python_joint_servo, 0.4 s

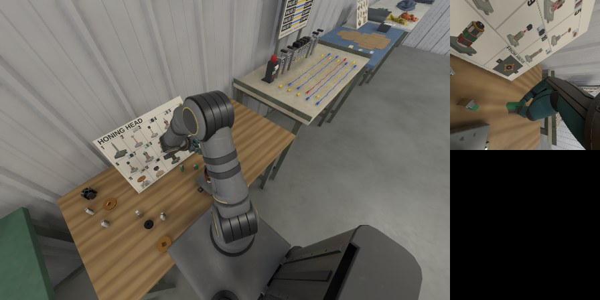R joints 28 29 25 120 -81 52 89, 426 -155 121, -34 -33 -88, 74 -67 -4, 0, tips 13 32 104, 13 50 105, 5 38 53. Torso joints 577. Base. Camera -8 105 761, 42 -43 -80, -72 -70 0
arm.servo_j([0.495, 0.504, 0.439, 2.096, -1.421, 0.906, 1.556])
arm.gripper.move(0.000)
arm.move_thumb(0.013, 0.032, 0.104)
arm.move_index(0.013, 0.050, 0.105)
arm.move_middle(0.005, 0.038, 0.053)
torso.move(0.577)
base.move(0.000, 0.000, 0.000)

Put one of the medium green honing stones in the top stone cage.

arm.servo_j([0.536, 0.428, 0.499, 1.943, -0.832, 1.347, 1.609])
arm.move_thumb(0.014, 0.041, 0.102)
arm.move_index(0.014, 0.041, 0.103)
